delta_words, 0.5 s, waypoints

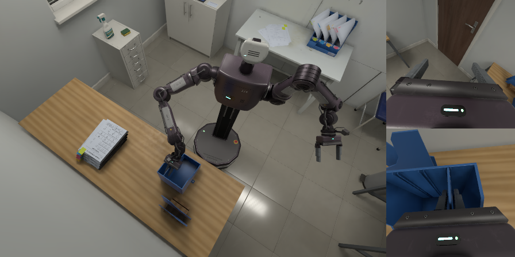R -125 1314 324, -40 71 -59, -83 -1 55, 16. L 743 964 321, 6 50 -86, -99 -10 -13, 110. Base. Camera 2256, 3 89 45, 100 -3 0

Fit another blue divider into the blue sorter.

R right 8 up 16 away 13 tipaway 0 open 2 L right 0 B500500500
